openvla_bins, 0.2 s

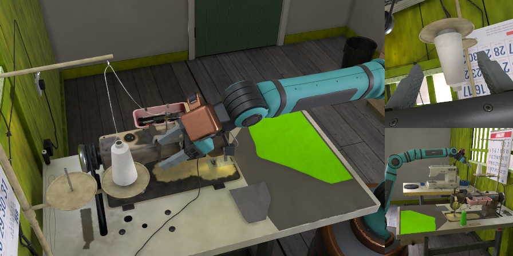R -66 58 942, -81 49 32, 11 66 -75, 74. Camera 1077, -1 -75 -66

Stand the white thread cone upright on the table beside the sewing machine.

115 130 129 128 128 128 172
